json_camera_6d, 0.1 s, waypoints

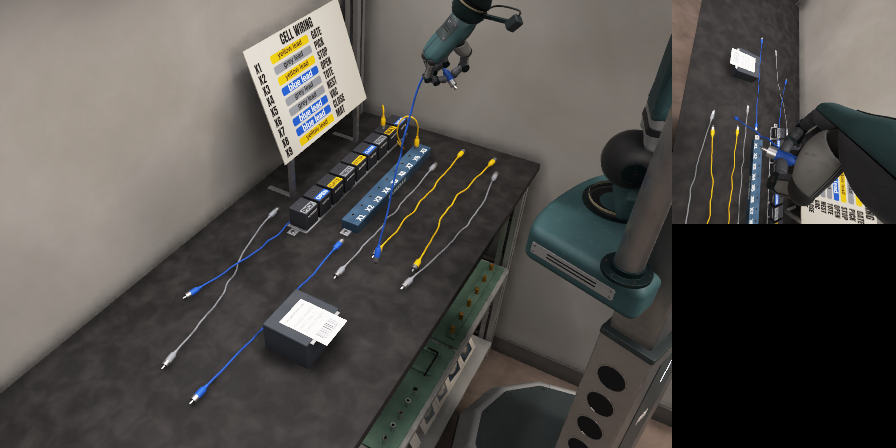R 219 -282 1229, 22 51 83, -92 39 1, 4, tips 17 32 106, 19 55 108, 7 46 62. Base. Camera 1027, 0 -77 -63
{"arm": {"position": [0.219, -0.282, 1.229], "rotation": [0.318, 0.766, -0.558, -0.922, 0.387, 0.006], "gripper": 0.004, "thumb": [0.017, 0.032, 0.106], "index": [0.019, 0.055, 0.108], "middle": [0.007, 0.046, 0.062]}, "base": [0.000, 0.000, 0.000]}

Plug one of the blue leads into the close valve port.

{"arm": {"position": [0.218, -0.283, 1.230], "rotation": [0.308, 0.766, -0.564, -0.926, 0.379, 0.008], "gripper": 0.000, "thumb": [0.016, 0.034, 0.103], "index": [0.020, 0.047, 0.103], "middle": [0.007, 0.046, 0.062]}, "base": [0.000, 0.000, 0.000]}
